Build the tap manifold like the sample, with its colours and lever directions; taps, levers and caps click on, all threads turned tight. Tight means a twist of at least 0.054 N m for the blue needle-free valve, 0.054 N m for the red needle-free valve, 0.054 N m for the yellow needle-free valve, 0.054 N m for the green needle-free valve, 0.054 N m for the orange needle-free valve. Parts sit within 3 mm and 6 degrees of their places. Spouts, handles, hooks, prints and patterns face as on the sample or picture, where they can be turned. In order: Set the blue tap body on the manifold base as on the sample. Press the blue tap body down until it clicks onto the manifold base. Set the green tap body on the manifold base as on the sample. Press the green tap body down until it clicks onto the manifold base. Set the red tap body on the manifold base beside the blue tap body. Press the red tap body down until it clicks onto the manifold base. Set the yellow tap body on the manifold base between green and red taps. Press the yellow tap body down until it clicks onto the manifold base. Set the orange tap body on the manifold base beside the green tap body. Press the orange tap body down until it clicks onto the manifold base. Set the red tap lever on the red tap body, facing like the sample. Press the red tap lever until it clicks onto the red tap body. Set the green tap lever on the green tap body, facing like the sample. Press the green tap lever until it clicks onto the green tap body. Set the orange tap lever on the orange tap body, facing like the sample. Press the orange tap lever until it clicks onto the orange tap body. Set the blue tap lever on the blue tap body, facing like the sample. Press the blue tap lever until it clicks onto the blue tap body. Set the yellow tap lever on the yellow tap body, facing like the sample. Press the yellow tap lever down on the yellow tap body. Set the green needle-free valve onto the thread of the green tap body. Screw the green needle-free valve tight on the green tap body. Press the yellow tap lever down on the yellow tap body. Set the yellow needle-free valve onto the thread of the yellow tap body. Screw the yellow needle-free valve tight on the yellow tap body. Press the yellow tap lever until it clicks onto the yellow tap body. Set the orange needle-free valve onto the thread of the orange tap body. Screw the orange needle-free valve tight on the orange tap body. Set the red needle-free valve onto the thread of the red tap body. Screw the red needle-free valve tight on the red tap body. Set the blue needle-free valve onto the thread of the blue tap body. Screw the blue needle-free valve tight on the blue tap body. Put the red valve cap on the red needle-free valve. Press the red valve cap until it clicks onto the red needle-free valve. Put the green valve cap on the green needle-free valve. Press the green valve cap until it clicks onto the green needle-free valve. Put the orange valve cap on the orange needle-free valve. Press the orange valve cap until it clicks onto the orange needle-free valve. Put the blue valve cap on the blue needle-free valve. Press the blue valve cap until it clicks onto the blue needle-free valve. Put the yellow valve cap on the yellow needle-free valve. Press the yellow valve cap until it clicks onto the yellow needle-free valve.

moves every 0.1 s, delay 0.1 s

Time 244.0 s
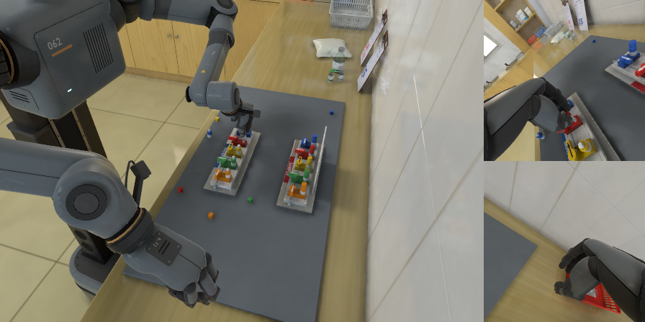C544 R486630309500600500593500463027t517524623i525568625m506569624r487540567e375558322 L508669454502600501468502405007t517465623i525441624m506443625r487458557e489602516

L500501499
hold
L500501500
R499500500 L500502500
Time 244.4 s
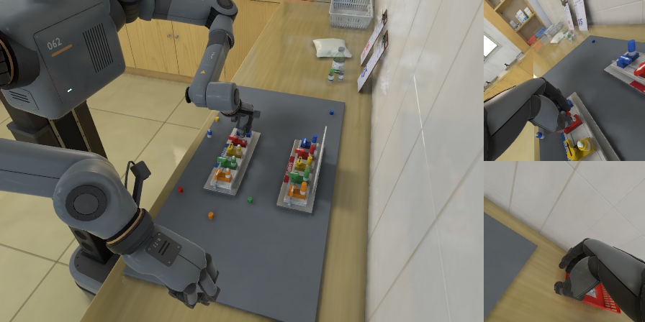C544 R486630309500600500593500463027t517524623i525568625m506569624r487540567e375558322 L508669453502600501468502405007t517465623i525441624m506443625r487458557e489602516

L500504500
L500506500
L500507500501500500500
L500506500
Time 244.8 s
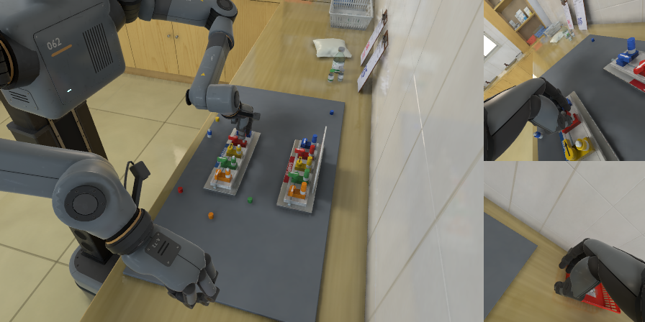C544 R486630309500600500593499463027t517524623i525568625m506569624r487540567e375558322 L508671453502600501468502405007t517465623i525441624m506443625r487458557e489603515

L500505500
L500504500
hold
hold
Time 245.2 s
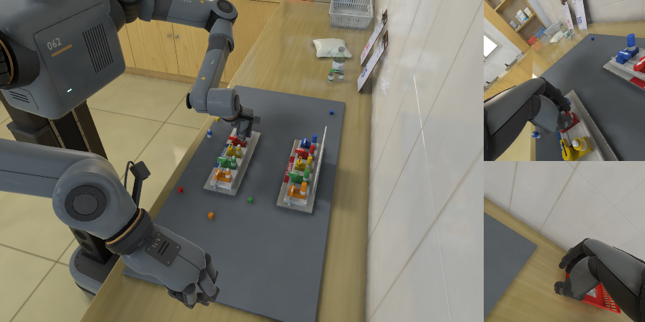C544 R486630309500600500593499463027t517524623i525568625m506569624r487540567e375558322 L508673453502600502468503405006t517465623i525441624m506443625r487458557e489604514

L500501500500509500500t501487496i500505499m500507497
L500501500500520500500t502479492i499510497m500511495
L499501500500533501500t503473488i499513495m500513493e499484515
L499501500500544501500m500514493
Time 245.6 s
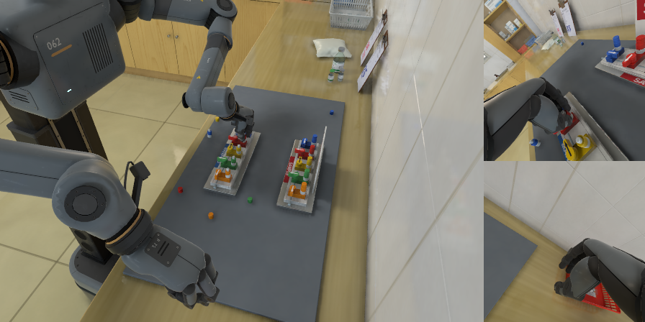C544 R486630309500600500593499463027t517524623i525568625m506569624r487540567e375558322 L508673453502600502450503414005t517464623i525442624m506443624r487458557e488603516

L500500501500550501500
L500500501500551502500r500499499e487474534
L500500501500551502500
L500500501500551501500
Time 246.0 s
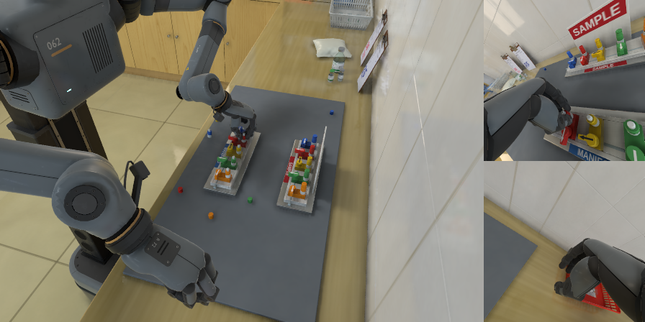C544 R486630309500600500593499463027t517524623i525568625m506569624r487540567e375558322 L507673453502600501405502470005t517464623i524442624m506443624r486457557e485593528

L500500501500551501500e478473534
L500500501500551501500
L500500501499551501500
L500500501499550501500
